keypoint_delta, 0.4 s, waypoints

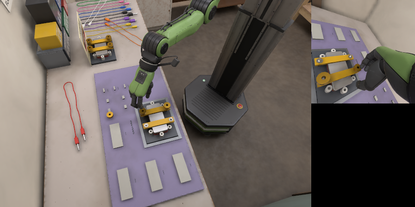R -43 626 384, 0 100 0, -54 0 -84, 36, tips 14 22 124, 23 72 126, 6 72 125, -10 40 66. Base. Camera 728, 0 86 51, 100 -1 0

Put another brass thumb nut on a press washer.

R511515664515500493486501506t500500500i500500500m500500500r500501499 B500500500
